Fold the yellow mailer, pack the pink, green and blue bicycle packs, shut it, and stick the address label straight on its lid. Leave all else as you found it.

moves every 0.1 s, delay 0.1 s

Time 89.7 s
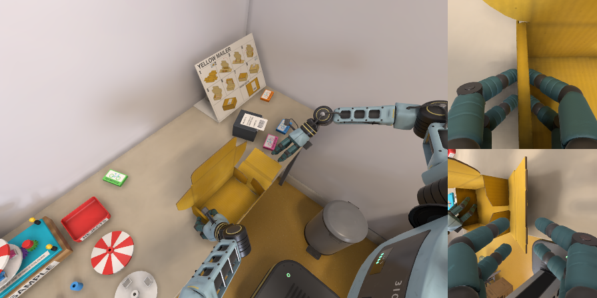C553 R560678377436569466548570552029t519478631i519523631m481523631r481478631e656609362 L486695316454574549570496571003t519508630i519489630m481489631r481508630e484610232

hold
hold
hold
hold
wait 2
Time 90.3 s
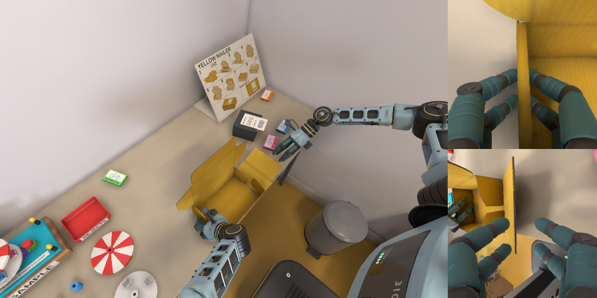C553 R561680379436569466548571552029t519478631i519523631m481523631r481478631e655610362 L486695316454574549570496571003t519508630i519489630m481489631r481508630e484610232

R499499498
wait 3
Lt500481490i500528483m500530482r500472483
L500505499502499504500t500484492i500524486m500526486r500476486
L499506499502498506500t500486493i500521488m500523488r500479488
L498506498502497509500t500488494i500519490m500521490r500482490
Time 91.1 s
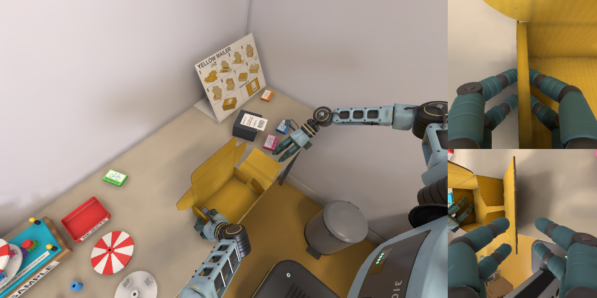C553 R560680378436569466548571552029t519478631i519523631m481523631r481478631e655610362 L486695316454574549570496571003t519508630i519489630m481489631r481509630e484610232

L496506498503497511500i500517492m500519491r500483491
L495507498503496512500t500488495i500515493m500518492r500483492
L494509499503496513500t500489495m500516492r500484492
L494510500503496514500i500514494m500515493
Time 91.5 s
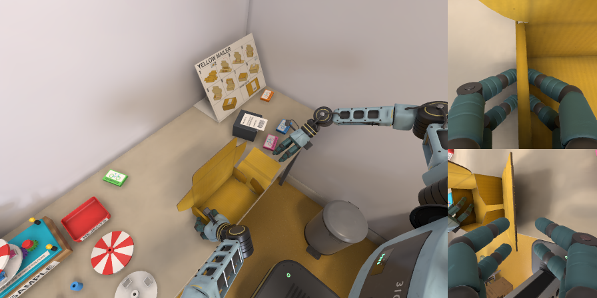C553 R561680378436569466548571552029t519478631i519523631m481523631r481478631e655610362 L486694315450572549569500572004t519509631i519489630m481490630r481510631e485611233

L494511500t500490496r500484493
R498501501 Li500513494r500484493
Lm500514494
Lm500513494r500484493
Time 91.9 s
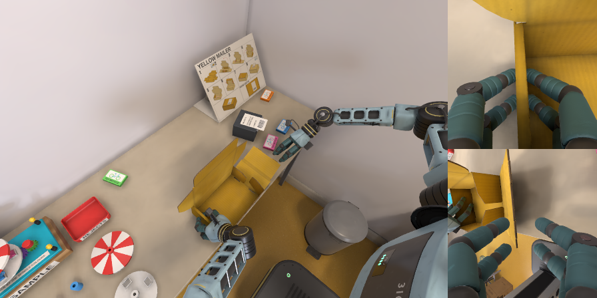C553 R561680378436569466548571552029t519478631i519523631m481523631r481478631e655610362 L486694315447569548569503572004t519509631i519489631m481491630r481511631e485611234

hold
hold
Lt500495498i500507497m500507497r500492497
Lt500499500i500499500m500501500r500499500
Lt500502500i500498500m500498500r500502500
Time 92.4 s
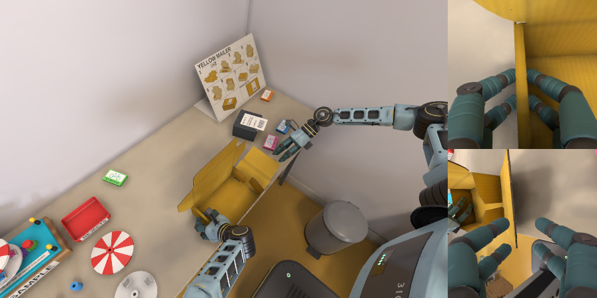C553 R561680378436569466548571552029t519478631i519523631m481523631r481478631e655610362 L486694315447570548569503572005t519509631i519488631m481491631r481512631e485611234

L494512501t500504500i500496500m500496500r500504500
Lt500511499i500490500m500489500r500509499
Lt500515499i500490500m500487500r500513499
Lt500511499i500492500r500510499
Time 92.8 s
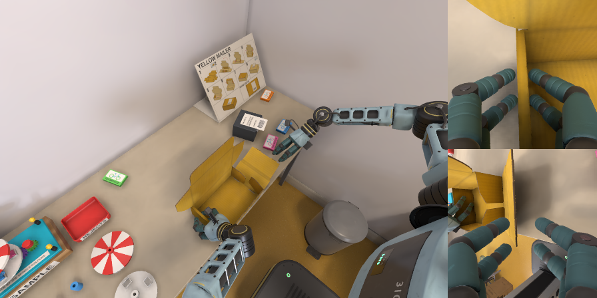C553 R561680378436569466548571552029t519478631i519523631m481523631r481478631e655610362 L485694315446569548568504573019t519518631i519482631m481484631r481518631e485611235

Lt500504500m500494500r500504500
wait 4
L498512499
L499511498503498509500
L500510498502498510500
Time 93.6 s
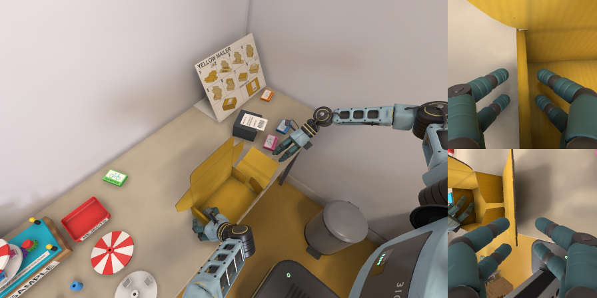C553 R561680378436569466548571552029t519478631i519523631m481523631r481478631e655610362 L485694315445569548568504573032t519524631i519476631m481476631r481525631e485611235

L500509497502498511500
L500508498501498513500
L499507498500499518500
L499509498500499519500
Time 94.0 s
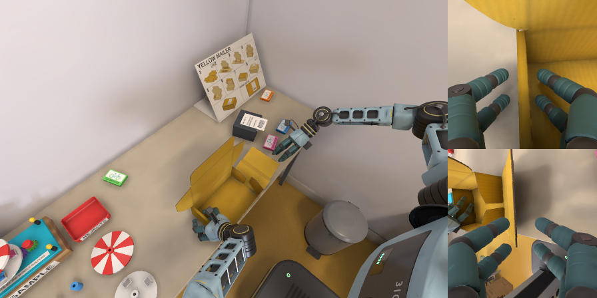C553 R560680378436569466548571552029t519478631i519523631m481523631r481478631e655610362 L485693315443568546568508573032t519524631i519476631m481476631r481525631e486611236

L500512498
L500515498
L500517499504498510500
L499518499
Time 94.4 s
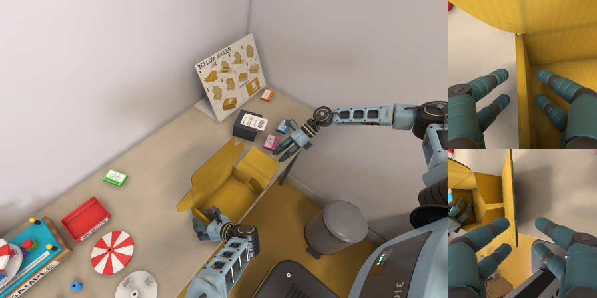C553 R561680378436569466548571552029t519478631i519523631m481523631r481478631e655610362 L484692315438564546568515571032t519524631i519476631m481476631r481525631e487611238

L499518499504497510500
hold
L499501501500500500500i500499500m500499500
hold
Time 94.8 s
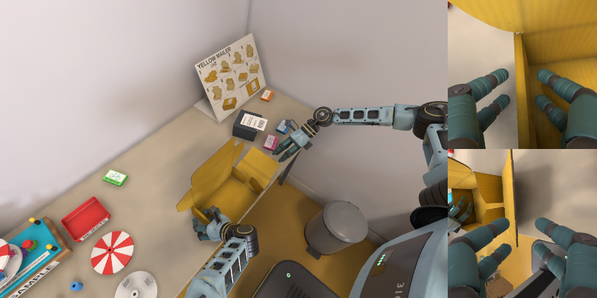C553 R561680378436569466548571552029t519478631i519523631m481523631r481478631e655610362 L485692315439564546569515571032t519524631i519476631m481476631r481525631e486611238

hold
L500499499
hold
Lt500489500r500493500
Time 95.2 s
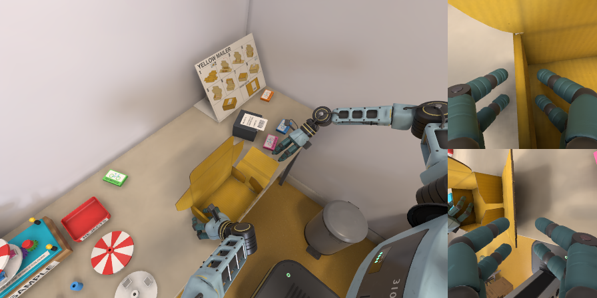C553 R560680379436569466548571552029t519478631i519523631m481523631r481478631e656610362 L484693316441567546570514570033t519524631i519475631m481475631r481525631e486610237

Lt500489501r500490499
Lt500488500r500490498
Lt500489499r500490498
Lr500489497
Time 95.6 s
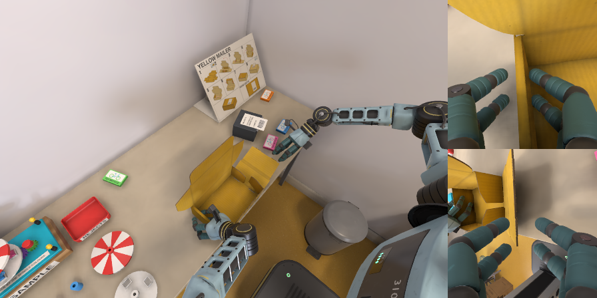C553 R560680379436569466548571552029t519478631i519523631m481523631r481478631e656610362 L484692316440565546569514570022t519514631i519475631m481475631r481519631e486611237

Lr500489497
Lr500488496
Lr500488495
Lr500488495
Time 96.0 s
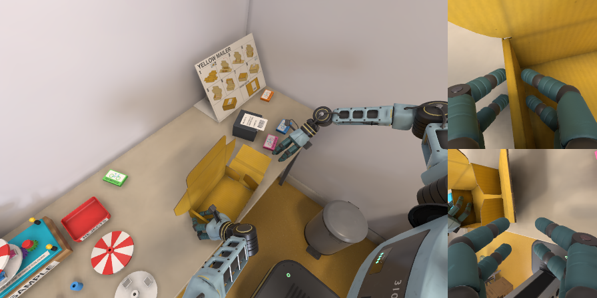C553 R560680378436569466548571552029t519478631i519523631m481523631r481478631e655610362 L485692315440565546569514570015t519506630i519475631m481475631r481511629e486611237

Lr500489495
Lr500489495
hold
hold
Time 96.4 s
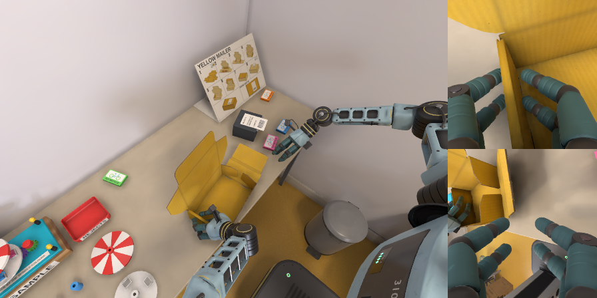C553 R560680378436569466548571552029t519478631i519523631m481523631r481478631e655610362 L485692316440565546569514571016t519506630i519473631m481475631r481506628e486611237

Lr500490495
hold
L499503499501500503500
L499504499502500504500
L499505499503500505500
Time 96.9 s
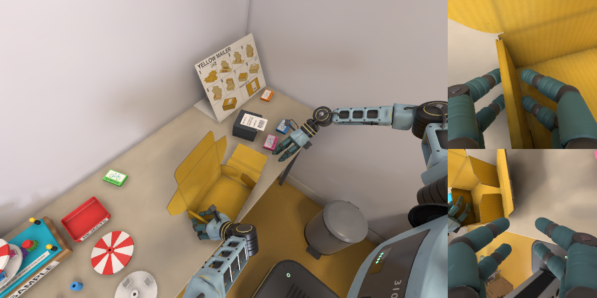C553 R560680378436569466548571552029t519478631i519523631m481523631r481478631e655610362 L485692316440565546569514571017t519506630i519473631m481475631r481506628e486611237

L498507499503500505500
L498508499504499505500
L497509499504499506500
hold
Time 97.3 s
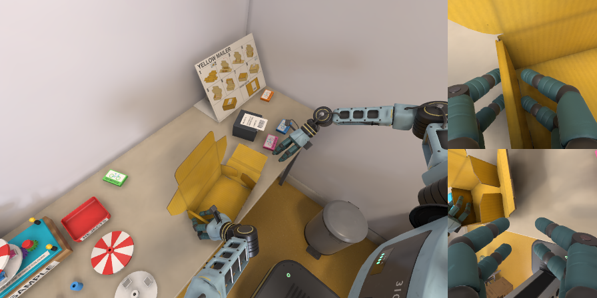C553 R561680378436569466548571552029t519478631i519523631m481523631r481478631e655610362 L485692316439563548570514571017t519506630i519472631m481475631r481505628e486611237

hold
hold
L497510498
L497511499
L497512499
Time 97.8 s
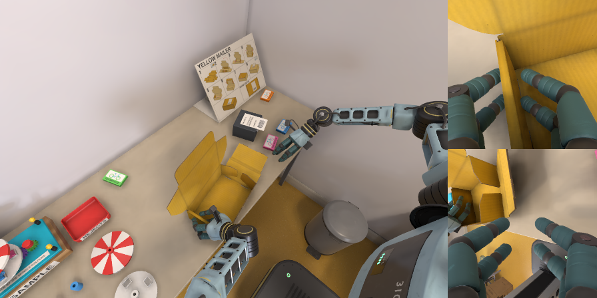C553 R561680378436569466548571552029t519478631i519523631m481523631r481478631e655610362 L485692316439564548570513571018t519506630i519472631m481475631r481504628e486612237

L496513499
hold
L496513499503499507500
hold
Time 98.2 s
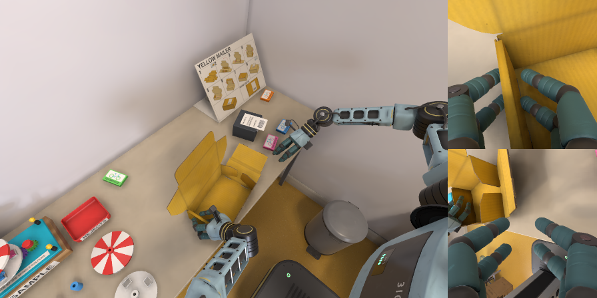C553 R561680378436569466548571552029t519478631i519523631m481523631r481478631e655610362 L485692316440564548570513570018t519506630i519472631m481475631r481504627e486612237

hold
Li500492500m500493500r500496499
Li500488500r500494498
Li500487500r500492497
Li500494500r500491496
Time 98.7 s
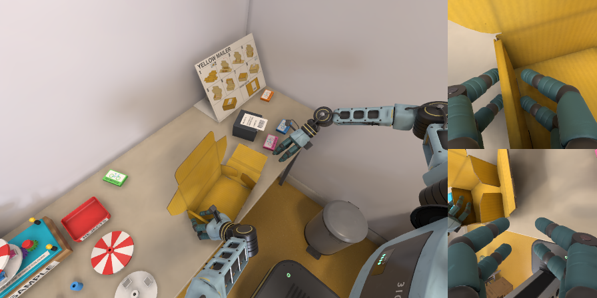C553 R561680378436569466548571552029t519478631i519523631m481523631r481478631e655610362 L485693316441565548570513570023t519506630i519466631m481471631r481504628e486611237

Li500501500m500499500r500490495
Li500504500r500489494
Lr500489493
hold
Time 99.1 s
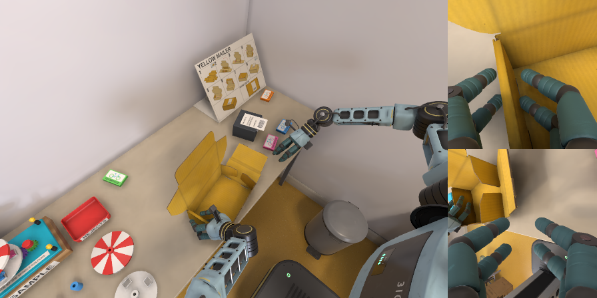C553 R561680378436569466548571552029t519478631i519523631m481523631r481478631e655610362 L485693316441565548571513569027t519506630i519462631m481469631r481503628e486611237

Lr500489493
hold
hold
Lr500489493
L495513498
L495514498
L495515498
hold
L495516498
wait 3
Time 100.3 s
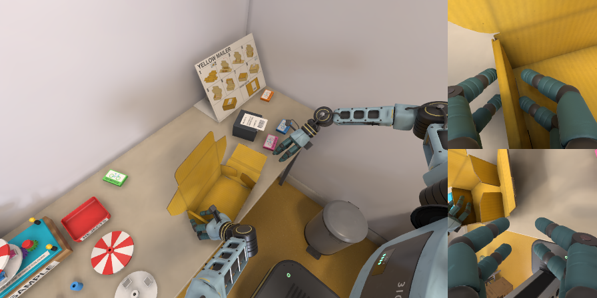C553 R561680378436569466548571552029t519478631i519523631m481523631r481478631e655610362 L485693316441565548571512569026t519506630i519464631m481469631r481502627e486611237

hold
L496516498
L496516497
L497517497e506515511
Le507515513
hold
L496518497
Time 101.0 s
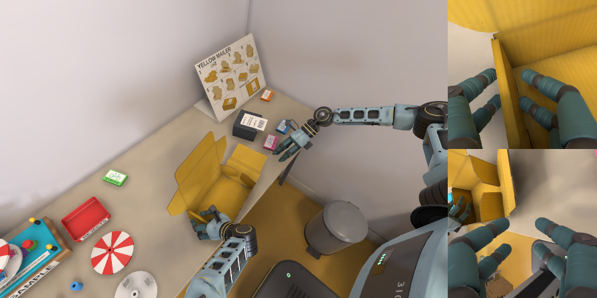C553 R561680378436569466548571552029t519478631i519523631m481523631r481478631e655610362 L485693316442566548571512569026t519506630i519464631m481469631r481502627e486611237

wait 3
Lr500490494
Lr500490495
hold
hold
L496518497
L496519497
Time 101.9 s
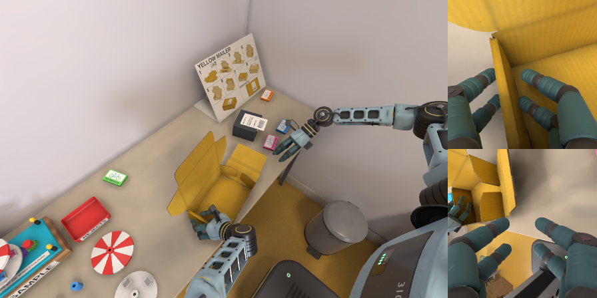C553 R561680378436569466548571552029t519478631i519523631m481523631r481478631e655610362 L485693316443566548572512569026t519506630i519464631m481469631r481501627e486610237

L496520497r500491494
hold
L496521497504496509500r500492495
L495522497r500493495
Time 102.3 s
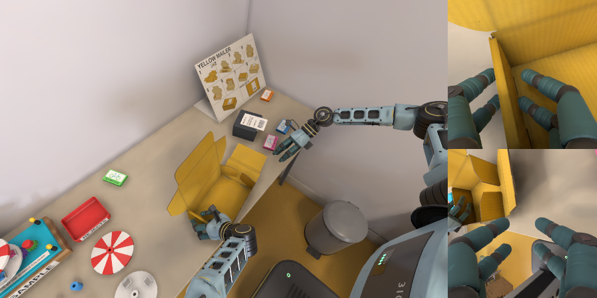C553 R561680378436569466548571552029t519478631i519523631m481523631r481478631e655609362 L486693316443567548572512569026t519506630i519464631m481469631r481501627e486610237

hold
L498502500500500500500r500494496
hold
Lr500495497
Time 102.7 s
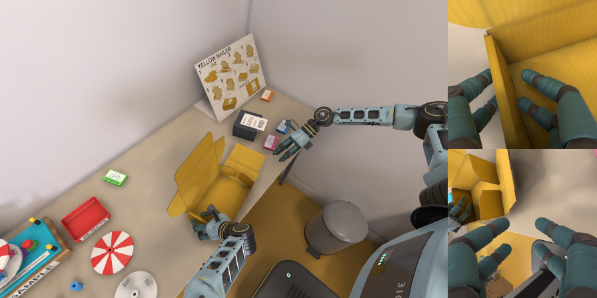C553 R561680378436569466548571552029t519478631i519523631m481523631r481478631e655610362 L486694316447571546573510568027t519506630i519463631m481469631r481500625e486610237

Li500502500r500498499
Li500503500r500500501
L500500499t500498501i500500499m500505500r500511506
L500497499i500499500
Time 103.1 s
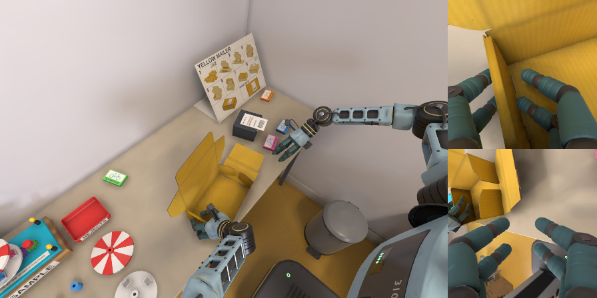C553 R561680378436569466548571552029t519478631i519523631m481523631r481478631e656610362 L485693316445569547572511568026t519506630i519464631m481469631r481500626e486609237

L500494499i500499500
L500494499502499501500m500505500
L501496498503498500500m500505500
L501498498503497499500m500505500
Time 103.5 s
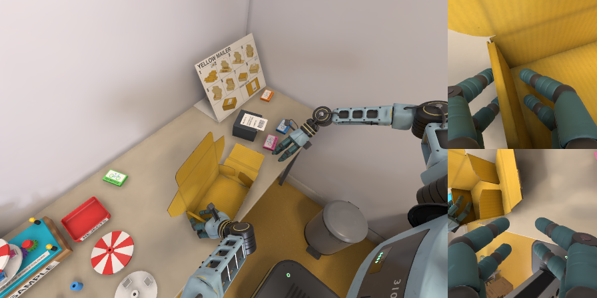C553 R560680379436569466548571552029t519478631i519523631m481523631r481478631e655610362 L485692317444568547572511569025t519504631i519463631m481474631r481510631e486609237

L501499498504496499500m500505500
L500500498503496498500m500505500
L501500498503497498500m500505500
L501500498503497498500m500505500
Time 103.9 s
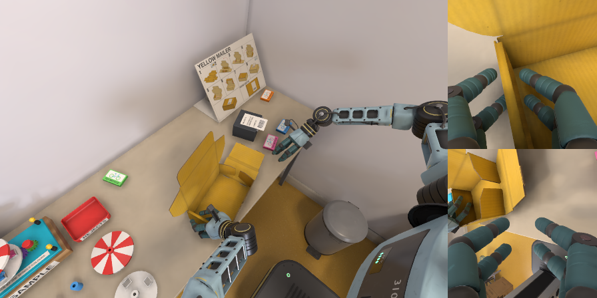C553 R560680379436569466548571552029t519478631i519523631m481523631r481478631e655609362 L485692316443567548569507572025t519504631i519463631m481479631r481510631e486610236

L501500498504497499500m500505500
L501500498504497499500m500505500
L501500498503497499500m500505500
L500500499502498499500m500503500
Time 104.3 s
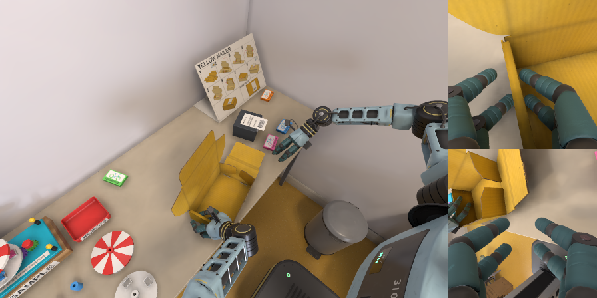C553 R560680378436569466548571552029t519478631i519523631m481523631r481478631e655609362 L486691316443566548567503575025t519504631i519463631m481484631r481510631e485611235

L500500499t500494497i500510499m500508496r500491496
Lt500486493i500524496m500520490r500478489
Lt500480487i500535489m500531481r500469480
Lt500482488i500530489m500533480r500470480
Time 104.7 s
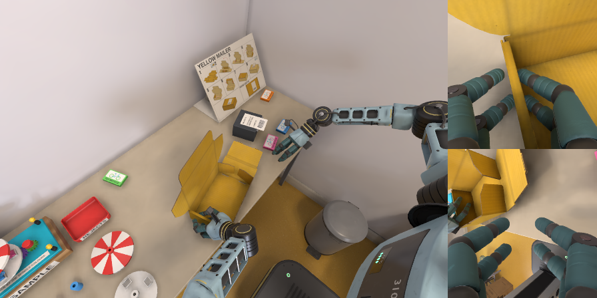C553 R560680379436569466548571552029t519478631i519523631m481523631r481478631e655609362 L486692316443566548565501576007t519499629i519476630m481486631r481507630e485612235

Li500522492m500533480
Lt500485490
Lm500532481
Li500522491
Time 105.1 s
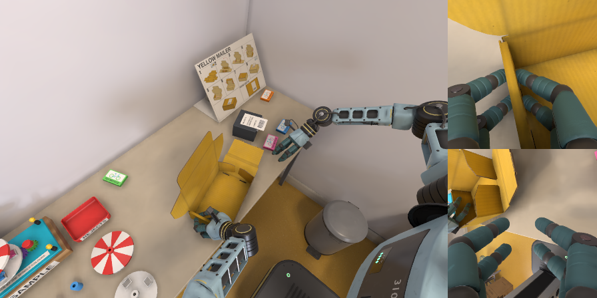C553 R560680379436569466548571552029t519478631i519523631m481523631r481478631e655609362 L486692316443566548565501576004t519498628i519478629m481486630r481506630e485611235

hold
hold
L500500498
L499500497
hold
Lt499486491
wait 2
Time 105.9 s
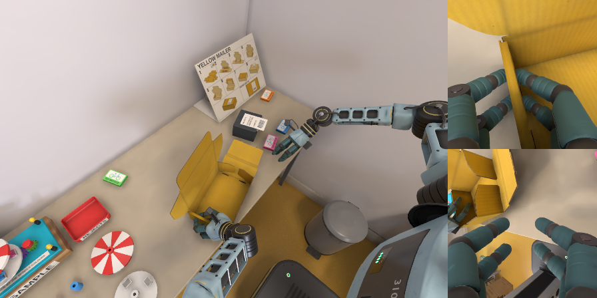C553 R560680379436569466548571552029t519478631i519523631m481523631r481478631e655609362 L485692316443566548565501576004t519498628i519478629m481486630r481506630e485611235

L500500499500503500500
L499500500500507501500
L499500501499510501500
L498500502499511501500
